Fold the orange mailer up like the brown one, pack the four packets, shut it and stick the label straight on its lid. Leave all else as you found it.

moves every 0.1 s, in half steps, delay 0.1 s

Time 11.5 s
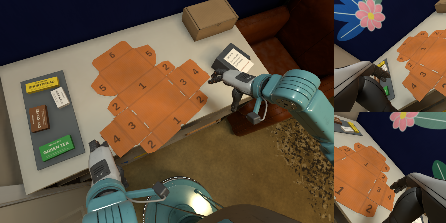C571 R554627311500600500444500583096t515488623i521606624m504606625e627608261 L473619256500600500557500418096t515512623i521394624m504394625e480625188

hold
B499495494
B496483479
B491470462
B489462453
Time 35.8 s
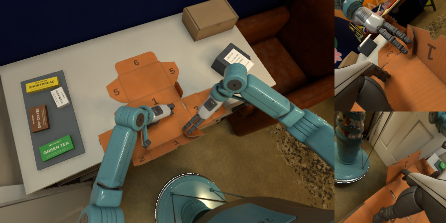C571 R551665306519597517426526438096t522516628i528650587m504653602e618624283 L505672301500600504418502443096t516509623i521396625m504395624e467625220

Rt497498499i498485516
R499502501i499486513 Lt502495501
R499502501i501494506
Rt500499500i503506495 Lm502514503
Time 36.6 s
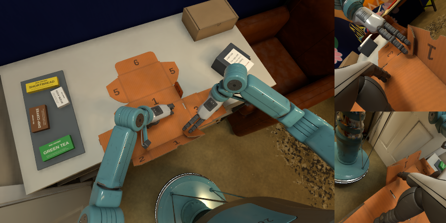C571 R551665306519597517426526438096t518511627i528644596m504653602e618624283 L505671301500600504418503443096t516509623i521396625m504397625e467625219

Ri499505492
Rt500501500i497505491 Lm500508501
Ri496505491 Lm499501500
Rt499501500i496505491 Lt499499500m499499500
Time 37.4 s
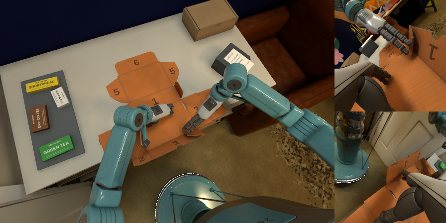C571 R551665306520597517426526438096t517511627i524651586m504653602e618624283 L505671302501600505418504443089t516504623i521396625m505404627e467625219

R500496500t501502498i504474526m500474519 Lt499502501i500503501m500497499
R504466504500506500500t500497498i492415537m500438524 Lt500505499i500498499m500494499
R508440508500512500500t500492498i489415530m500448519
R507452507t498488499i493458512
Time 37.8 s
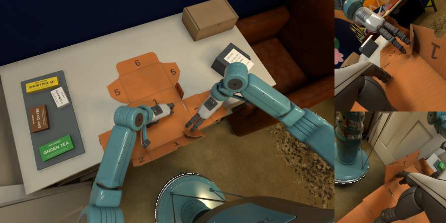C571 R551660307520597516424526440081t517509625i524600622m504611625e618622285 L505671302501600505418504443096t515510624i521398625m504396625e467625219

Rt498483499i499511502m500499499
Rt498488498i501526501
Ri501520499
Ri500511499
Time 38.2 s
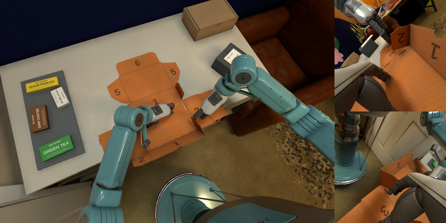C571 R552656307520597516423526442087t515494625i521593626m504600625e619621285 L505671302501600505418504443096t515512623i521398625m504394625e467625219

hold
R501494501500502500500 L499498499
R504466501500508500500 L493482490
R503438500499518501500e508478517 L480466480499500501500
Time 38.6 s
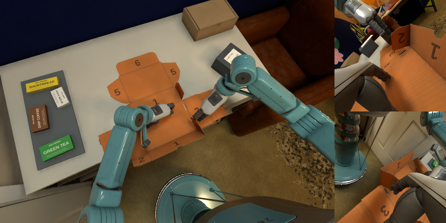C571 R552654307521597515422526443093t515493624i521601626m504601625e619621286 L505670302501600505418504443096t515512623i521398625m504394625e466625219

R473444487499534507500e503484514 L448464476496498504500
R438466474497550514500e484506499 L411472476493496507500
R407488463494562520500 L384482472490496510500
R388500456494570523500 L371488467489496511500
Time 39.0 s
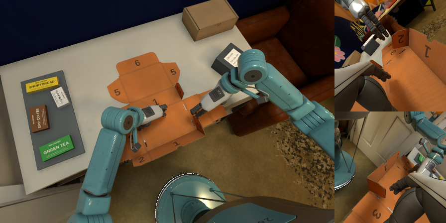C571 R544645304517598508408519467093t515493624i521601626m504601625e616621286 L491664296497600501419498442096t515512623i521398625m504394625e456622214

R381506452496574524500 L367492466487496513500
R387506455497570525500 L366492467487496513500
R429502472499544518500 L366494467487494513500
R475506489 L367494466487494513500
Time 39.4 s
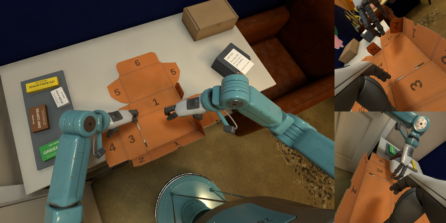C571 R522645295504600500401504511093t515493624i521601626m504601625e606628279 L466662290489599494421488440096t515512623i521398625m504394625e449616210

R496536499 L369494467487496513500
R500570500500500500500 L377492470490496513500
R501586499 L422496482
R503584500 L472498491497498503500
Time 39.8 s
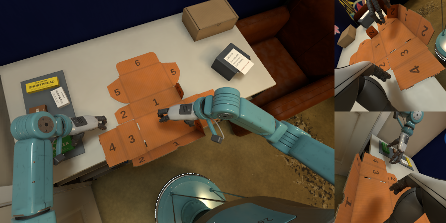C571 R519652293501600500402501518093t515493624i521601626m504601625e606632275 L438660282482597485425476439096t515512623i521398625m504394625e442609208

R501578501 L500500500499500501500
R500568500
R500540500 L501502501
R500514500
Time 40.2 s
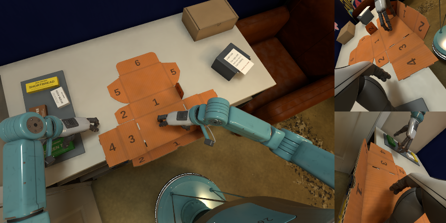C571 R519669293501600500402501518093t515493624i521601626m504601625e609635270 L434660281480597484425474439096t515512623i521398625m504394625e441608209

L500500500
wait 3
R501498499
hold
R500498500
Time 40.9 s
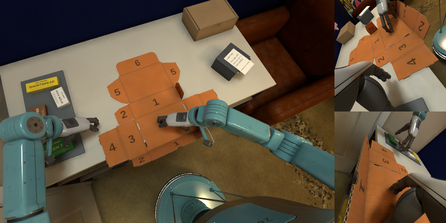C571 R519671293501600500402501518093t515493624i521601626m504601625e609635269 L434660281480597484425474439096t515512623i521398625m504394625e441608209

hold
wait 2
Lt504486502i501489496m500484497
Lt503478503i502491497m500478493
Lt502471502i502491496m500479492
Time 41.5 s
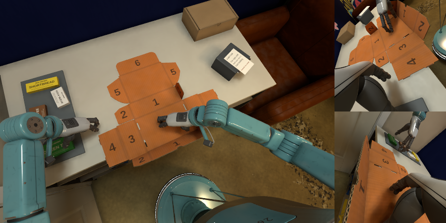C571 R519670293501600500402501518093t515493624i521601626m504601625e609635269 L434660281480597484425474439096t517505625i522393624m504385624e441608209

Lt501474500i502491496m500479489
Lt501482499i502491495m500484491
Li502489493m500488492
Li501489493m500491494
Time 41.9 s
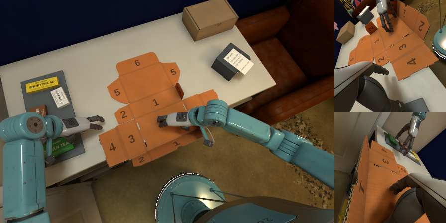C571 R519670293501600500402501518093t515493624i521601626m504601625e609635269 L434660281480597484425474439090t519478626i524383619m504362613e441608209

Li501487491m500493496
Li501487489m500494496
Li501489490m500494495
Li501489489
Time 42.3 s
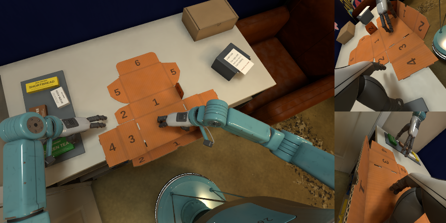C571 R519670293501600500402501518093t515493624i521601626m504601625e609635269 L434660281480597484425474439096t519474625i526369609m504352606e441608209

Li501492491
R500502500501500501500 L501504501m500499499
R501504496510500504500 L503520506
R503508494520500509500 L504538510t502500499i500499499
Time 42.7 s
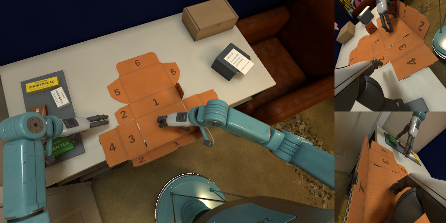C571 R519670293501600500402501518093t515493624i521601626m504601625e609635269 L434660281480597484425474439096t519474625i527358598m504347603e442608209

R504506493527500513500 L506546511
R504502493530500513500 L506542511
R504502490531500514500 L504526507t502501500
R504504493530500513500 L504510504
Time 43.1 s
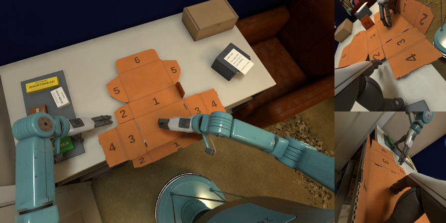C571 R519671292492598520402488517094t515492624i521601626m504601625e616639262 L436670283480597484425474439096t521474624i527357596m504347602e445611212

R503504494518500507500t501500501 L517500509t502500500
R501502499507500504500 L533500516t502500500
L541500518
R501504501497500500500 L541498518
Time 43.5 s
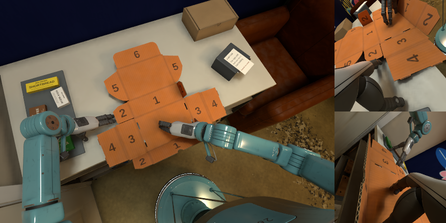C571 R519671292487594531403481516094t515492624i521601626m504601625e619640259 L440670286480597484425474439096t523475624i527357597m504347602e447612213

R497508506482500493500 L530492518
R494510511466500486500 L517484520i502498498
R494512514458500480500t501504501 L518474518i504498498
R497516511459500482500m500501501 L528466517i505498497
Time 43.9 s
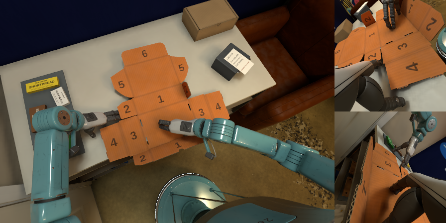C571 R519671292492598519402488518096t515489623i521601626m504600625e615638263 L445668289480597484426474438096t524475624i525358598m504347602e448612216

R499516507473500487500t501506502 L537468517i504498497
Rt501507502i501500499 L540474520
R503518500496500496500t500505501i501500499m499503501 L544486521i498499500
L545494523i495501502
